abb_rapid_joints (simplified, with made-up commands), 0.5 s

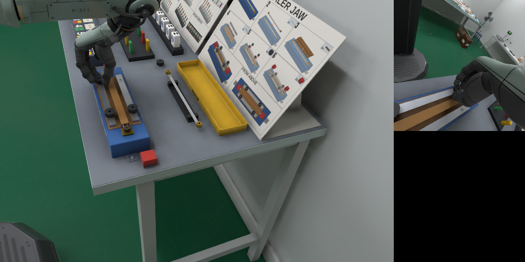R joints 6 28 59 29 -110 -127, 552 34 876, 1 1 -100, -58 81 1, 16, tips 20 39 148, 31 73 149, 8 73 150, -13 51 68. Torso joints 791. Base. Camera 375 -690 1361, 42 61 -68, 86 -51 7
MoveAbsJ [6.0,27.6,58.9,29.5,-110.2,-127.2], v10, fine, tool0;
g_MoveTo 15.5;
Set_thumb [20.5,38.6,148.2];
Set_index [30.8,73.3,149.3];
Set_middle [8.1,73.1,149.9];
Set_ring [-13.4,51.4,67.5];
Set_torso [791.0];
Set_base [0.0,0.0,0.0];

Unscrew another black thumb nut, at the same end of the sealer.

MoveAbsJ [5.4,28.1,58.3,28.3,-110.5,-127.8], v10, fine, tool0;
g_MoveTo 21.2;
Set_thumb [19.9,34.8,147.9];
Set_index [30.9,76.7,149.6];
Set_middle [7.4,77.2,149.1];
Set_ring [-13.3,50.6,68.0];
Set_base [-0.1,0.0,0.0];
